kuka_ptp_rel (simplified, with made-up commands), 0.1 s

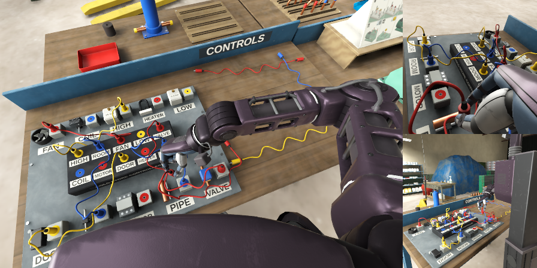R joints 70 33 -97 132 68 -46 44, 250 72 149, -48 14 -86, 40 91 -7, 4, tips 14 29 104, 13 52 105, 6 38 53, -9 36 47, -18 35 43. Torso joints 727. Base. Head 0 62. Camera 115 -2 609, 47 0 -88, 0 -100 0

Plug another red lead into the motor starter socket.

PTP_REL {A1 -2.52, A2 -3.36, A3 -0.59, A4 -3.11, A5 -0.85, A6 1.59, A7 -0.70}
GRIP(0.0)
